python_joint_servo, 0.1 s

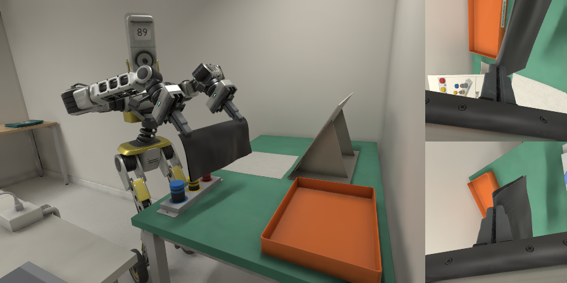R joints 95 34 -82 69 -114 63 -56, 694 -216 235, 70 6 -71, -71 -6 -71, 3. L joints 106 1 -102 55 -111 68 -23, 675 2 236, 71 6 -71, -70 -7 -71, 2. Torso joints 349. Base. Camera 1216 -560 366, -75 62 -25, 65 76 -7
right.servo_j([1.650, 0.601, -1.425, 1.210, -1.990, 1.099, -0.985])
right.gripper.move(0.003)
left.servo_j([1.844, 0.013, -1.780, 0.962, -1.937, 1.178, -0.406])
left.gripper.move(0.002)
torso.move(0.349)
base.move(0.000, 0.000, 0.000)

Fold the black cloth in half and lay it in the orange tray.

right.servo_j([1.651, 0.600, -1.426, 1.212, -1.992, 1.101, -0.982])
right.gripper.move(0.006)
left.servo_j([1.847, 0.023, -1.779, 0.977, -1.936, 1.176, -0.409])
base.move(-0.027, 0.002, -0.125)
